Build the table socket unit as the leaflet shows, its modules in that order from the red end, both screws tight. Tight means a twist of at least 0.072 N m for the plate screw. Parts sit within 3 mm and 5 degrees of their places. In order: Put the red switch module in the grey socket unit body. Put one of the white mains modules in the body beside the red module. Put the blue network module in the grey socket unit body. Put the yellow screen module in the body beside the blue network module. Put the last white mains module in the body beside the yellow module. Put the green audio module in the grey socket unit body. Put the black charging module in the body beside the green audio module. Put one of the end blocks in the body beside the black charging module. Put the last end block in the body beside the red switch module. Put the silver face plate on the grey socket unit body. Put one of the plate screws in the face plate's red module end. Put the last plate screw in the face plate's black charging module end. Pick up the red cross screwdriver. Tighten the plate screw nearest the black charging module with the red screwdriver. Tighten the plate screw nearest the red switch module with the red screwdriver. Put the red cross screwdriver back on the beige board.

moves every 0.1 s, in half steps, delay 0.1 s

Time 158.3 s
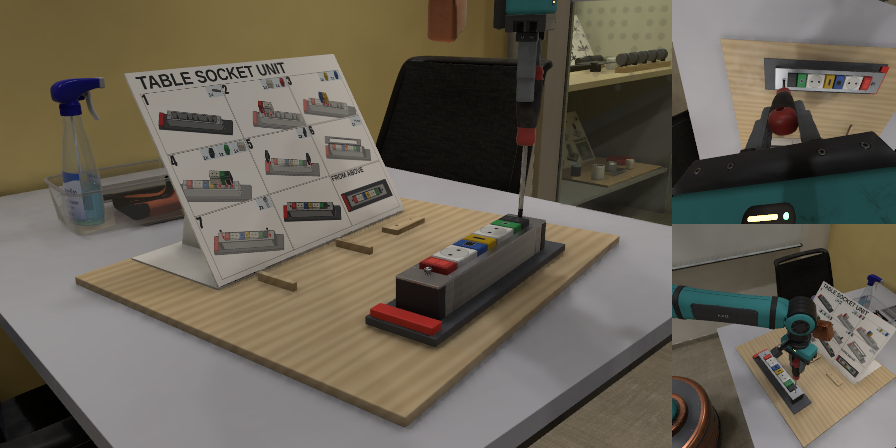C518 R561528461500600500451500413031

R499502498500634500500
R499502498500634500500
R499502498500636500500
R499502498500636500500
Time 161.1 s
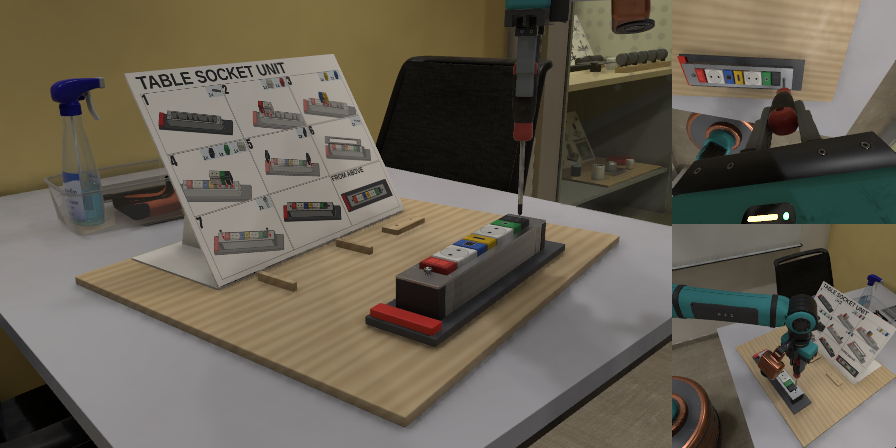C518 R561526461500600499531501595031

R501496496502370501500
R501496496502370501500
R501498498500370500500
R499498498500368500500
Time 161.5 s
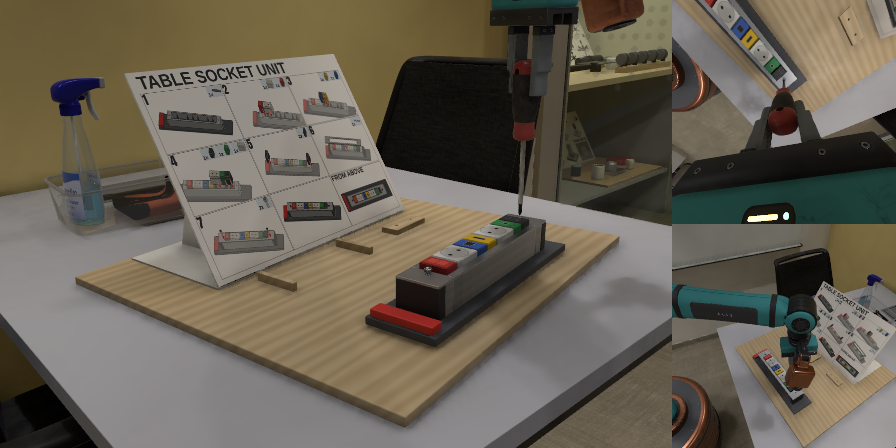C518 R561526461500600500452500588031

R499498498502368501500
R499496498502368501500
R501496496502368501500
R501496498500368500500
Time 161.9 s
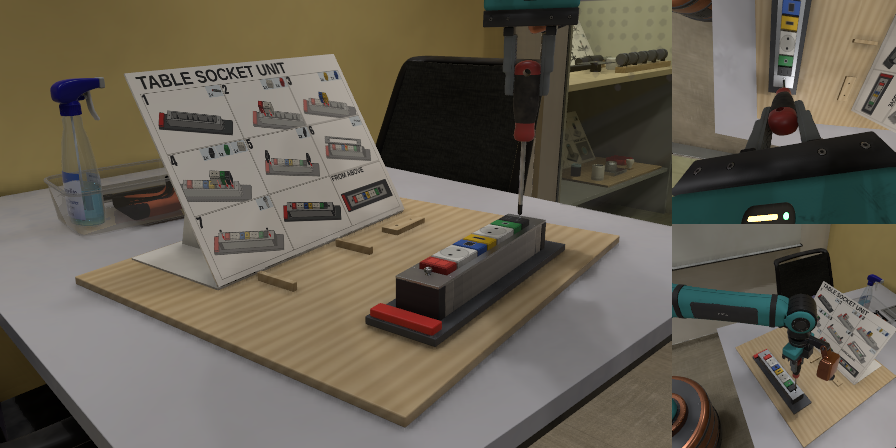C518 R561526461500600500403500525031

R501498498500370500500
R501498498500370500500
R501498496500370500500
R501496496500368500500
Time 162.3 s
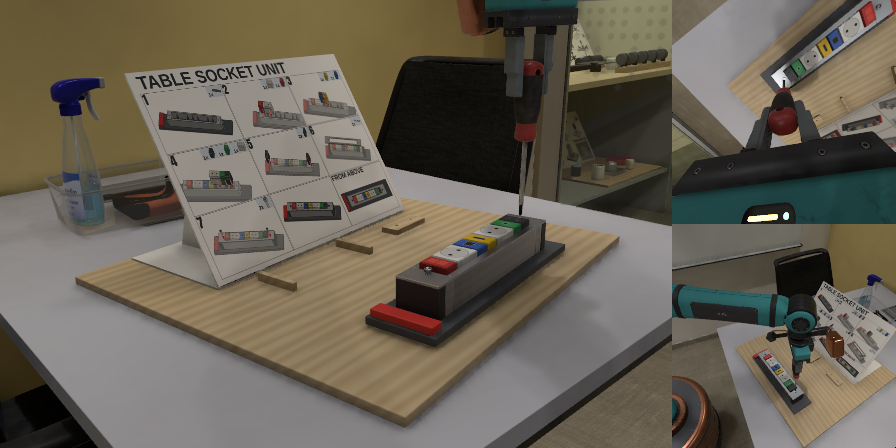C518 R561526461501600500410501456031

R501496498499368502500
R500496500499368502500
R501496498500368500500
R501496498500368500500
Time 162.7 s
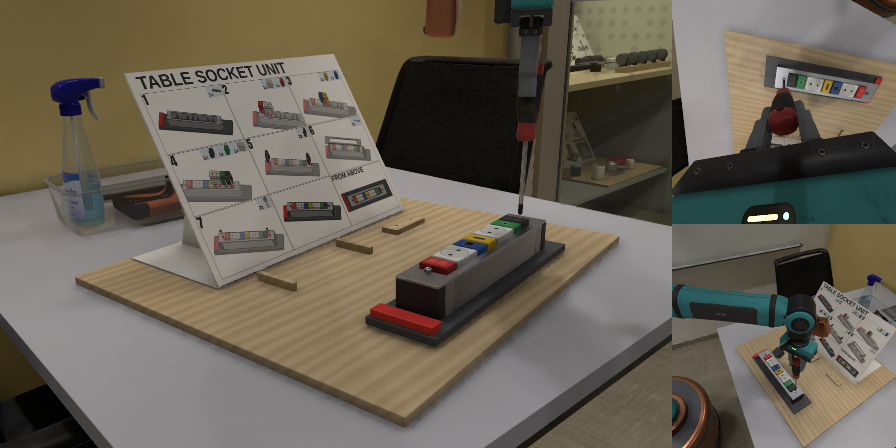C518 R561526461500600500481500402031

R501498498500374500500
R500506500498410499500
R501514498498458499500
R499512498500528500500
